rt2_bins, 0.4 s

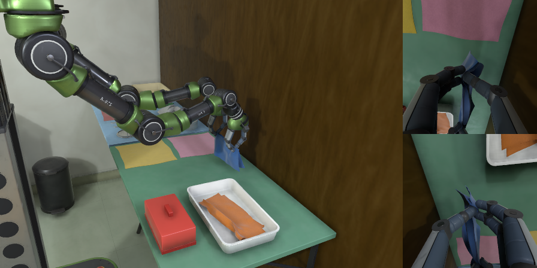R 752 -89 946, -1 0 -100, -100 0 1, 0, tips 0 4 142, 12 18 145, -12 13 146. L 755 86 947, -1 0 -100, 100 0 -1, 0, tips 0 -4 142, 12 -17 146, -12 -21 145. Base. Camera 125 -1111 1523, 38 83 -40, 92 -40 3

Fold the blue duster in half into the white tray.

0 130 128 128 128 129 128 255 128 128 128 128 128 128 128 128 128 130 128 128 128 128 128 255 128 128 128 128 128 128 128 128 128 128 128 128
